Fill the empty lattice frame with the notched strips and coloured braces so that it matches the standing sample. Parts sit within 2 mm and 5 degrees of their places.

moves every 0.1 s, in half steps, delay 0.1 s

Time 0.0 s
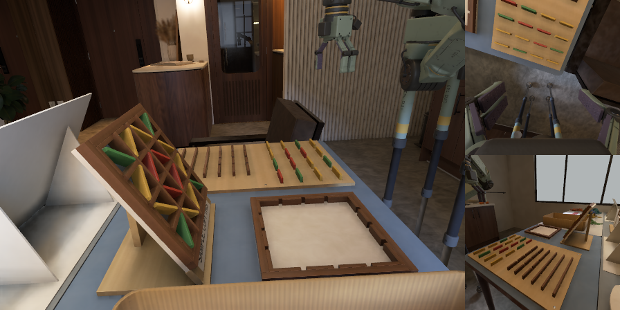C522 R574524468500600500468500595120e639491412

hold
B502502500
B507507500
B515513500
B522520500
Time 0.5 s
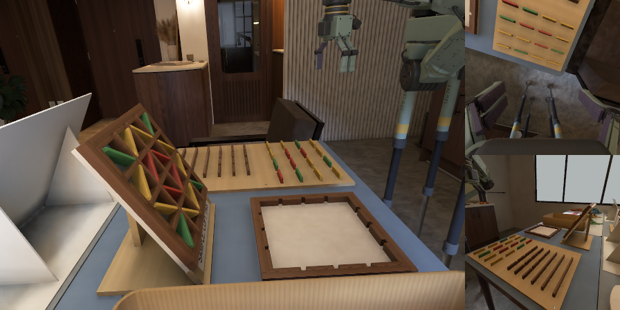C522 R573524466500600500468500595120e638491411

B529526500
B534532500
B538535500
B541538500
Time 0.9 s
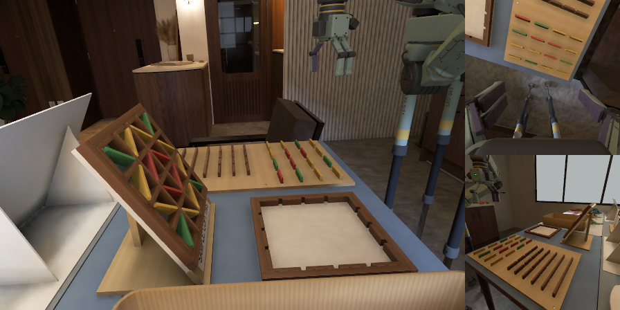C522 R564524451500600500467500595120e630491397

B543539500
B544540500
B544540500
B543540500
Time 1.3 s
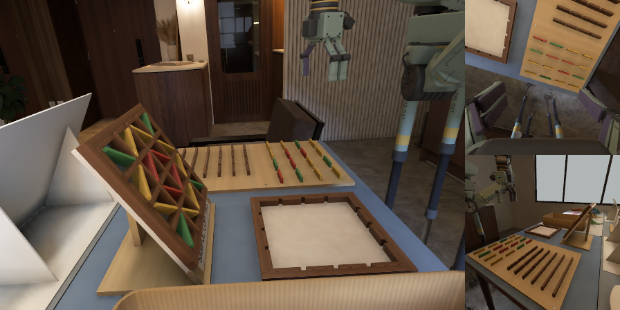C522 R550524426500600500468500595120e615491369

B540537500
B536533500
B530527500
B525523500
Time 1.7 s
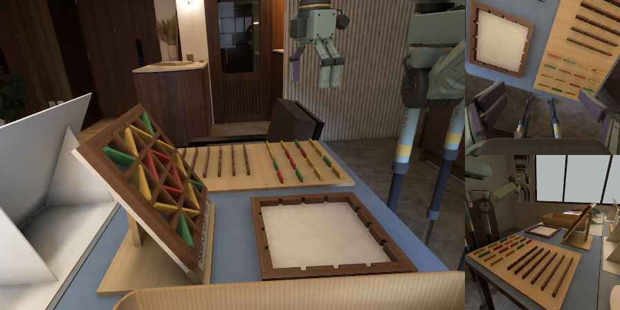C522 R541524408500600500467500595120e607491354

B518516500
B510510500
hold
hold
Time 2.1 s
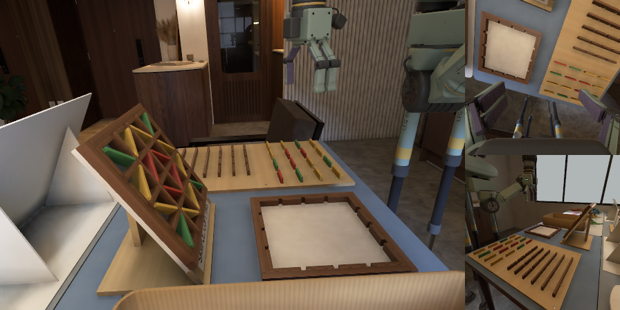C522 R537524400500600500468500595120e602491344

hold
hold
hold
hold
R492504514500488500460
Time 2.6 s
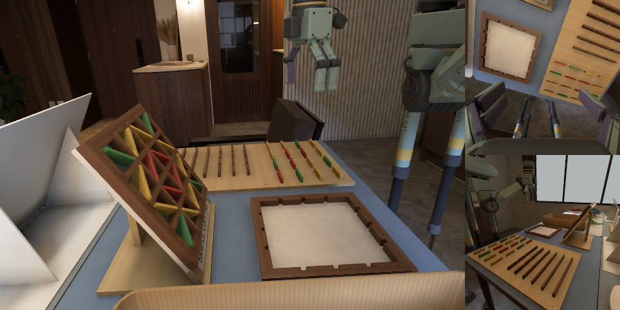C522 R537524401500600500468500595120e602491344

R482512529500476500460
R473520541500468500460e458498515
R468528549500466500460e444508514
R467536554500466500460e436518514
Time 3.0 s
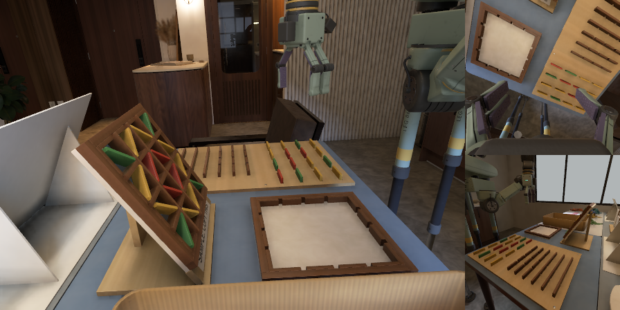C522 R534526406500600500453500588109e597489347

R466544557500464500460e436518517
R466550557501464502460e433530516
R467554554501464502460e439526519
R465560555501464502460e442518524
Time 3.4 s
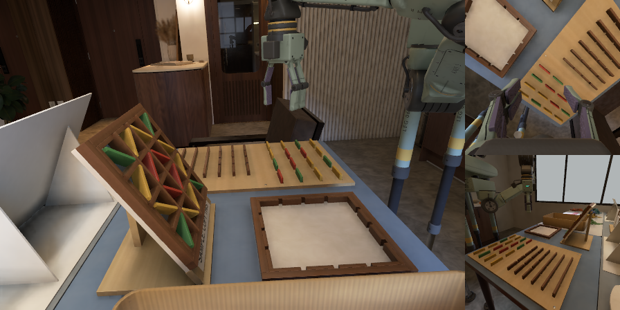C522 R526535418501600500432501573073e583493350

R465562555500464500460e438530524
R467562554501464502467e439534526
R467564554501464502500
R466564557501464502500
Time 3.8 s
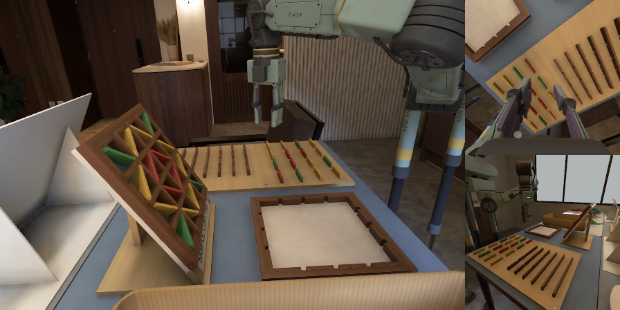C522 R519549430501600500415501552037e569499356

R466564557501464502500
R465562555501464502500
R464558553501464502500
R466552550501464502500
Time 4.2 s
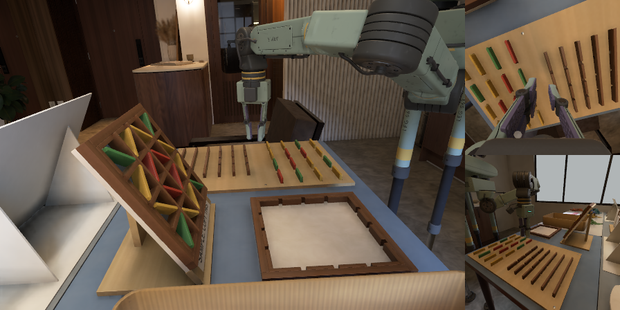C522 R511564443501600500403501524022e556502367

R472546544501464502500
R482538529501472502500
R488530516501480502500
R494522506
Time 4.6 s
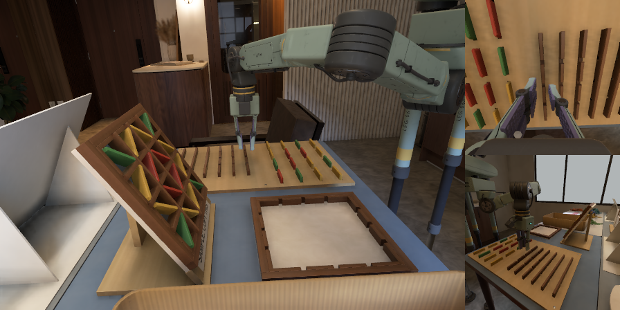C522 R506573451500600500400500503022e551504373

R498512501
R502506499500500500500
hold
hold
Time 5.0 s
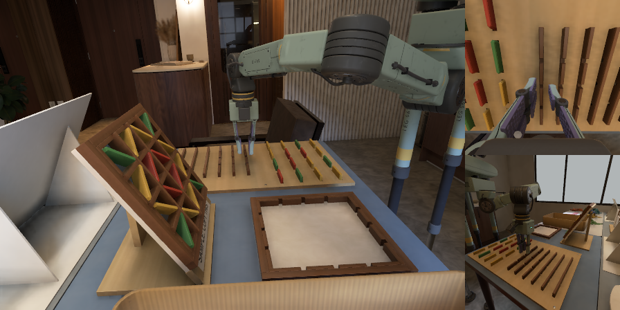C522 R505576452500600500400500498022e550506374

R500500500
R500502500
R501516502
R504530502
R503528501
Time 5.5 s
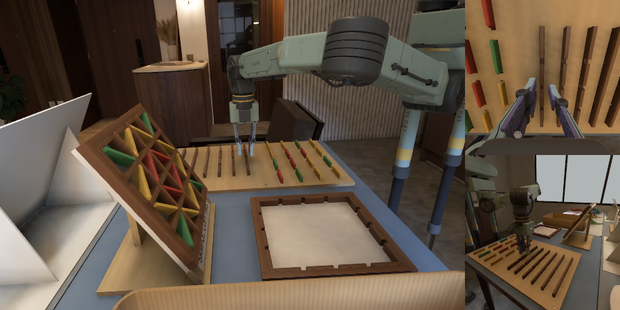C522 R505579452500600500400500498022e550506374

R502518499500500500478
R500510500
hold
hold
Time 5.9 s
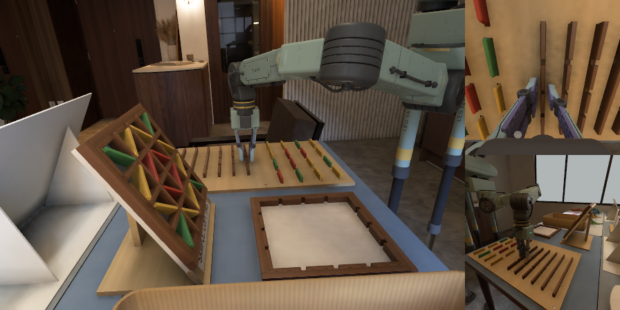C522 R506583452500600500400500498015e549508374

R500500500
hold
hold
hold
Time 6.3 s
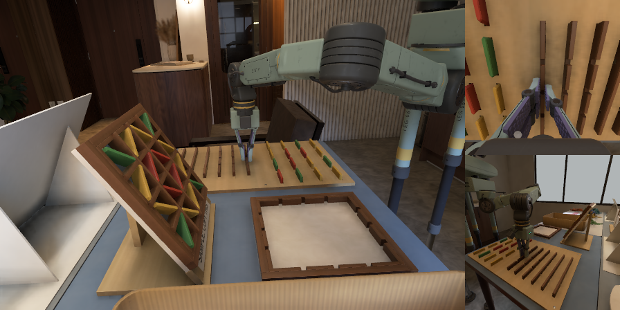C522 R506583452500600500400500498007e549508374

hold
R500478500
R501456497
R507446484
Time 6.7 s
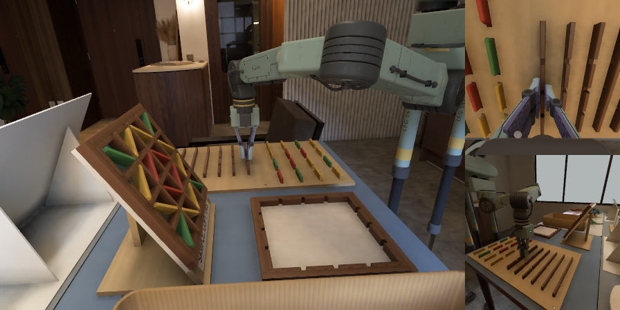C522 R506579452500600500400500498007e549508374

R515454470
R526466445e538500450
R536478426e547522433
R540490410e562518424
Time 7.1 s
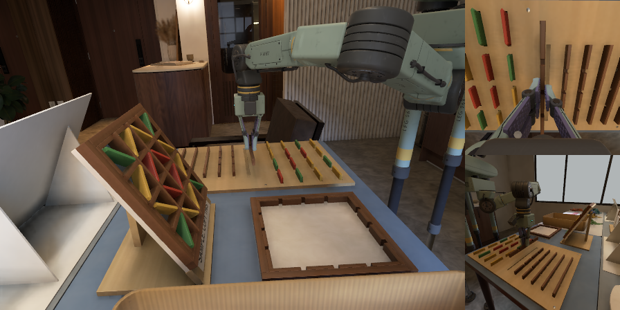C522 R510571444500600500400500498007e555504368

R543498403e574510425
R547500401
R546500404
R547502401
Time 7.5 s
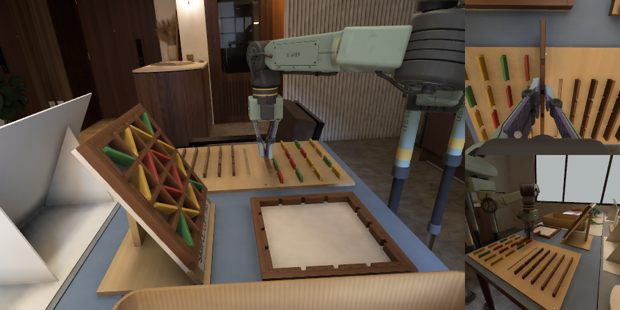C522 R519570423499600500400499498007e570507352

R547502398
R546500399
R545500402
R546500404
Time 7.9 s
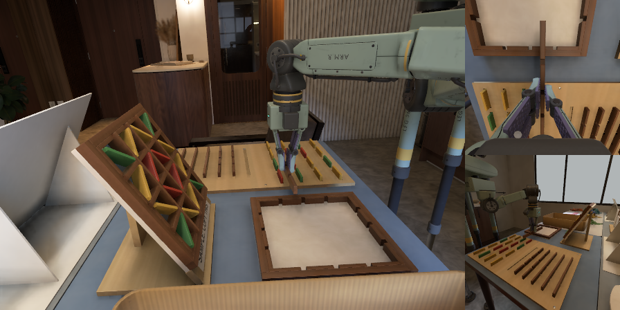C522 R529570402500600500400500498007e592509339

R547500401e605500478
R545500402e605496485
R545502402
R543504406
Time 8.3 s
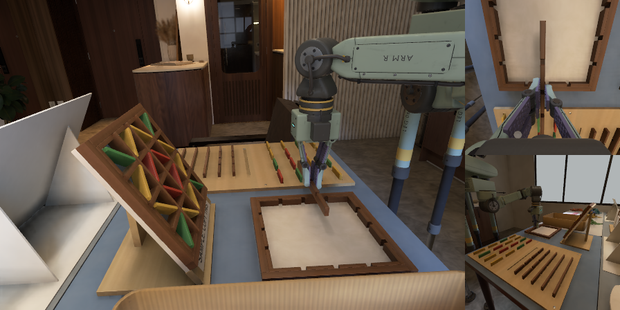C522 R539570381500600501400500498007e614511334

R539508415
R532512431
R524516449
R516518468
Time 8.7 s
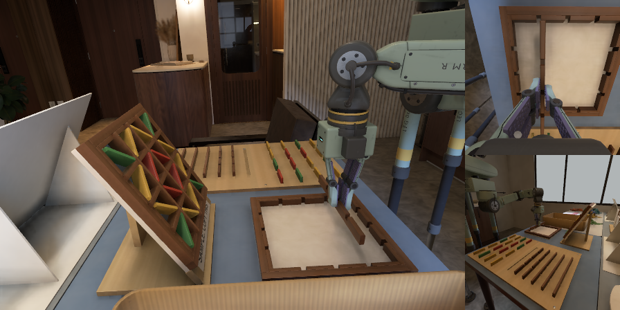C522 R547572363500600500400500498007e633516333

R508518482
R503514494
R502512499
R500508500
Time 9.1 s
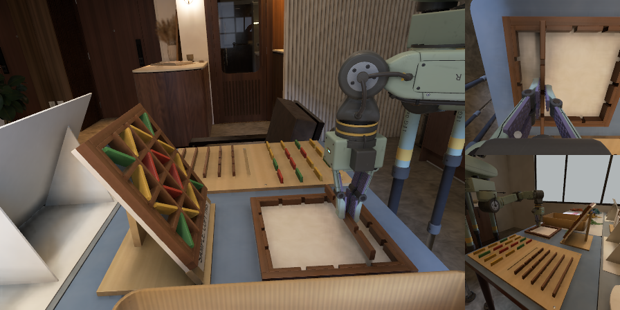C522 R549575360500600500400500498007e635517333

R498504501
R498502501
hold
hold
R499502498
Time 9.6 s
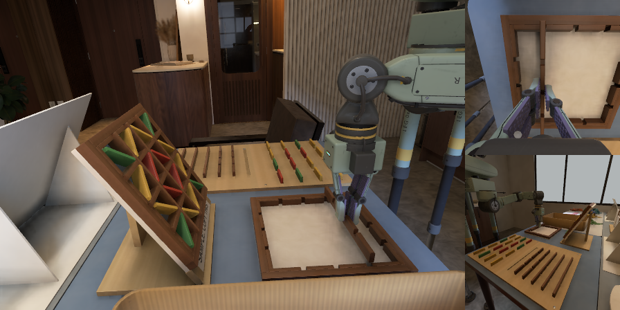C522 R548576360500600500400500498007e635518333

R498506497
R497510499
R498512501
R500514500
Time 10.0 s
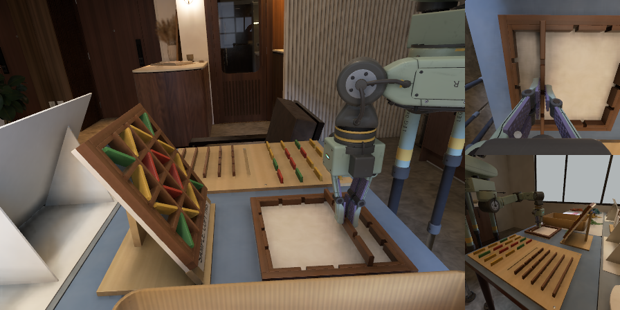C522 R548578360500600500400500498007e634518333

R500516500
R500514500
R500508500
R500506500
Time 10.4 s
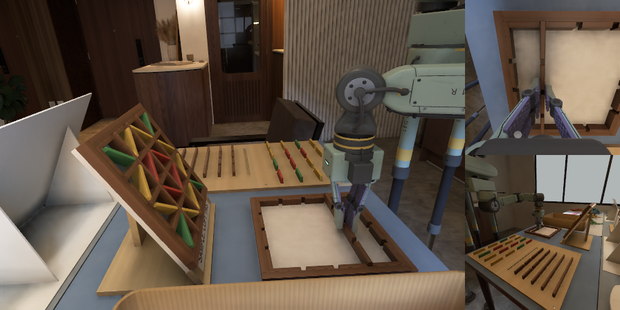C522 R548581360500600500400500498007e634520333

hold
R500500500
hold
R500500500500500500514
hold
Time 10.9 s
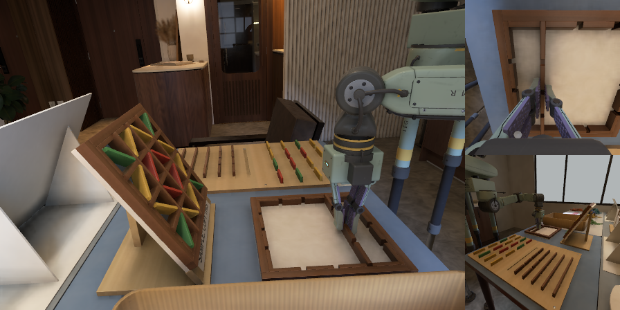C522 R548581360500600500400500498007e634520333

hold
hold
hold
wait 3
R500480500
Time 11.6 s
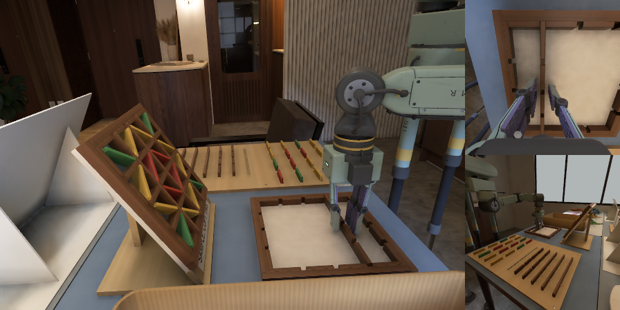C522 R548581360500600500400500498021e634520333

R499462503
R494458513
R482462529
R467470551
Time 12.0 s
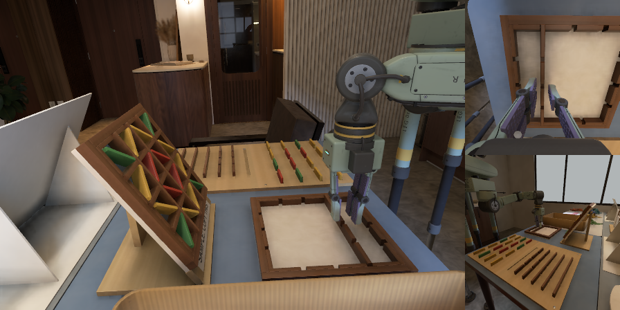C522 R548575361500600500400500498021e633517333

R460482570
R453492583
R452498585
R449500587503500501500
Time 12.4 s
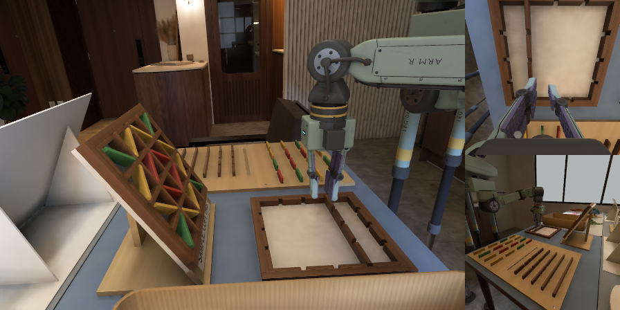C522 R538570377500600499400500498021e614511334

R449500587
R451500586
R451500586
R451500584
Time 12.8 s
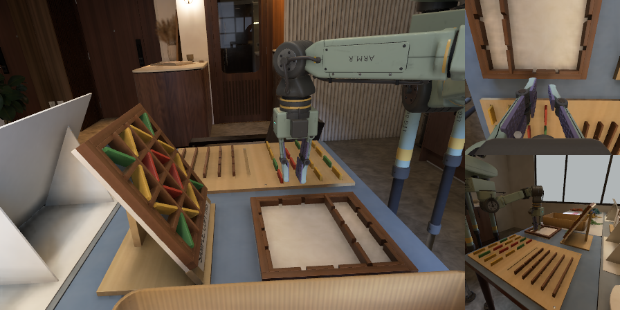C522 R529570394501600500400501498021e599509337

R452500585
R451500586
R450500585
R450500585
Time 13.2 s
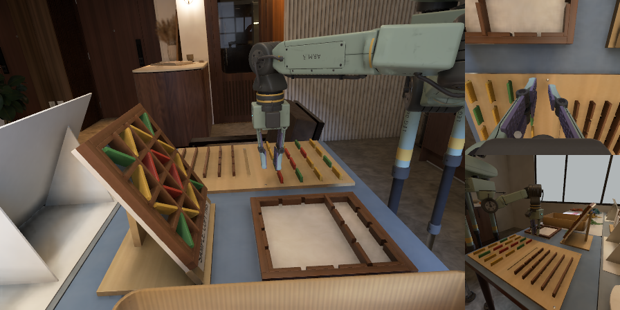C522 R518570412501600500400501498021e579507346

R449500587
R452500585
R452500585
R452504581
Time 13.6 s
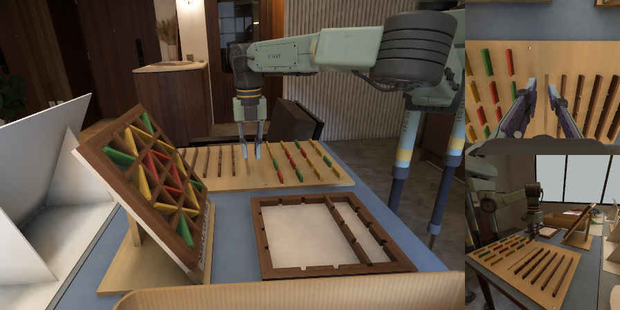C522 R506570433501600500400501498021e558507363

R453506578
R463512563
R473518548
R482520529
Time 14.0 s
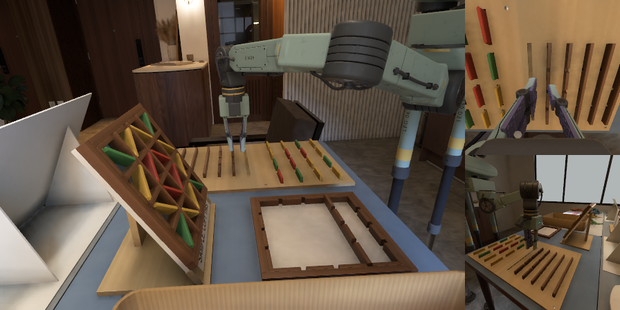C522 R498572448501600500400501498021e549508374

R491520517
R497516506
R498510501
hold
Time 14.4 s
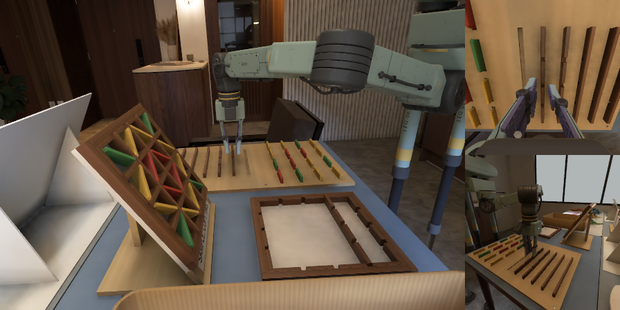C522 R495576452500600500400500498021e546510377

hold
hold
R500516500
R500530500
